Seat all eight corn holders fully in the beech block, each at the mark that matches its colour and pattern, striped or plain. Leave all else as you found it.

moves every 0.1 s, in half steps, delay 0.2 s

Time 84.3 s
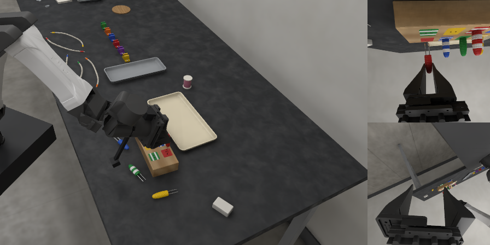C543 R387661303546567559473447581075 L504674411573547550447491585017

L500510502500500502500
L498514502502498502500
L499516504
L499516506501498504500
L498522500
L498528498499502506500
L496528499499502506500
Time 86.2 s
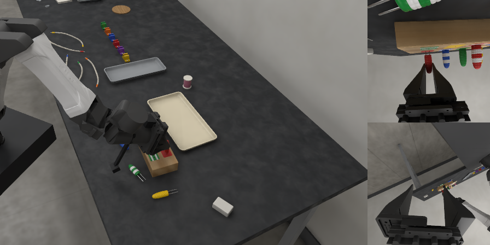C543 R387661303546567559473447581075 L504681411572548550447491584017

L489526505
hold
hold
L496510499500500502515
L502496500500500498500
L503494503
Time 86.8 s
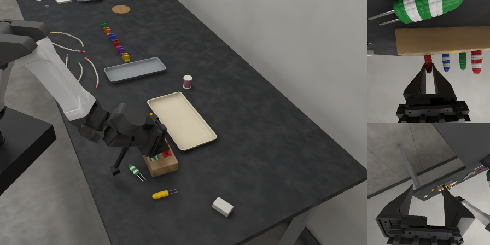C543 R387661303546567559473447581075 L504682411573547550447492585017

hold
hold
L496476493498500498505
L489460486493500497500
L481444490479496498500
L477444489465492499500
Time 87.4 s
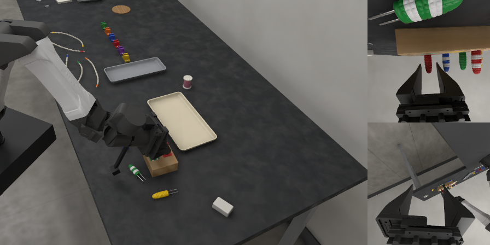C543 R387661303546567559473447581075 L503682411573547550447492585037

L470458484446486504500
L468474486430478509500
L467484489423470513500
L466490487422464517500
L466504483423458523500
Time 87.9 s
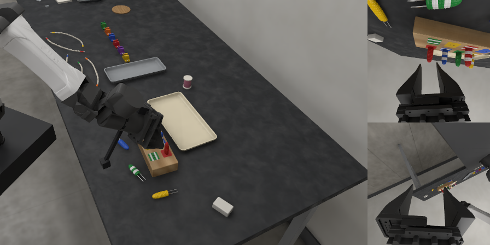C543 R387661303546567559473447581075 L496675407565567536438520576037

L466512483424454527500
L470514484428450528500
L470514486431448529500
L470512486435446532500
L470510486436444534500
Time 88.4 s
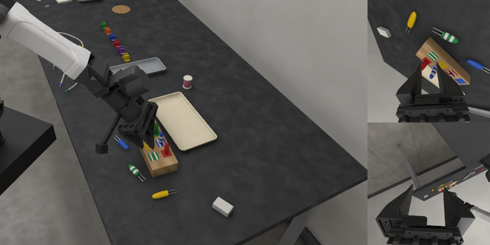C543 R387661303546567559473447581075 L488677403544589508415539534037

L470510484439440538500
L470512484441440539500
L475514487449446538500
L479518490456452532500
L482532494467464526500
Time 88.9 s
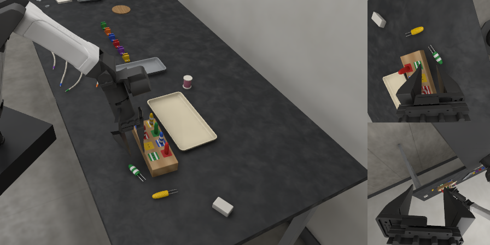C543 R387661303546567559473447581075 L481679399522594475404516476037

L487546495477476517500
L491554496488488511500
L494552499
L496542501
L496532501
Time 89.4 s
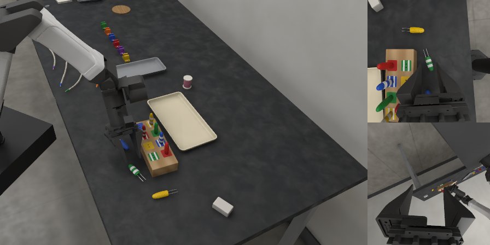C543 R387661303546567559473447581075 L479686397516590458413493451037

hold
hold
hold
L495518497
L494528493497500503500
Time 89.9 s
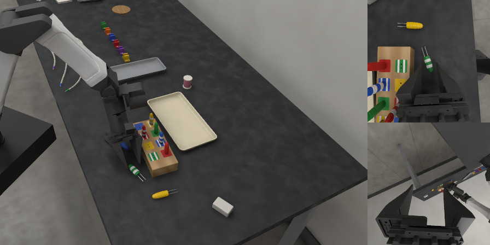C543 R387661303546567559473447581075 L479690397516590459413493451037

L494530491
L494528491497500503500
L496520491
L496516491
L494512491
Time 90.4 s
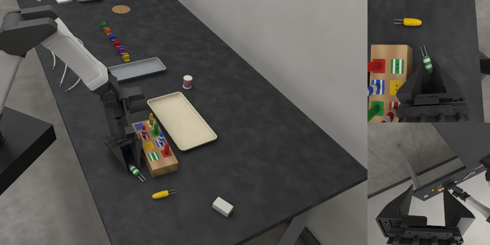C543 R387661303546567559473447581075 L478694397516589458413493451037

hold
hold
hold
L494510491497500503494
hold
L494508493497500503494
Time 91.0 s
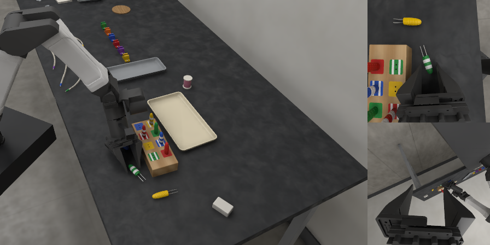C543 R387661303546567559473447581075 L478694397516589458413493452037

L494508493
L494508493497500503494
hold
L494508493497500503494
hold
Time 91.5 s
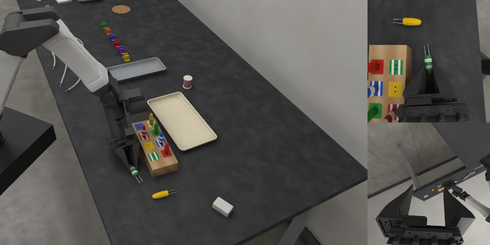C543 R387661303546567559473447581075 L478694397516589458413493452019

hold
L494510493
L494510493499500504494
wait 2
L502478498500502498500
L508446498505506493500
L513426501512514487500
L518420506520522479500
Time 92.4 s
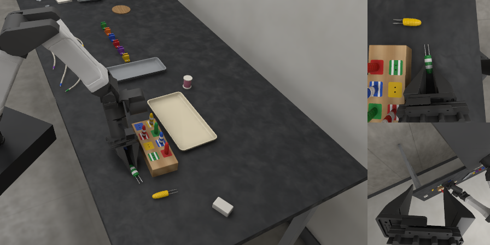C543 R387661303546567559473447581075 L478694396516589457413492452017

L525430511532536468500
L527442512544548460500
L527454512554558458500
L525460513559562459500
L524464515561562462500
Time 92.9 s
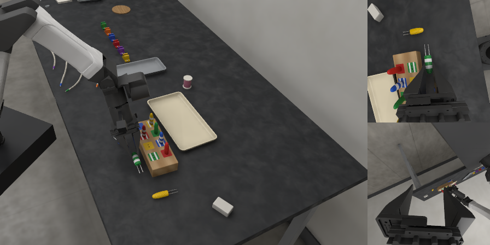C543 R387661303546567559473447581075 L481681398524593474404518477017

L522468516564562464500
L524466515566560465500
L524468515568558467500
L524468515571554470500
L526468515574552474500
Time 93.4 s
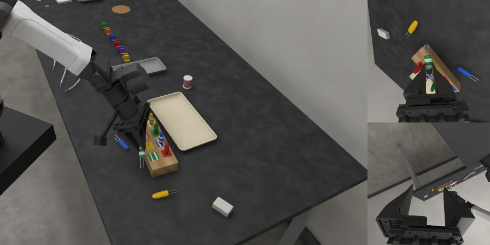C543 R387661303546567559473447581075 L485676402541591502414538534017

L528466514577548477500
L527470512577544479500
L521488510572536484500
L516506507563528490500
L511516502546518494500
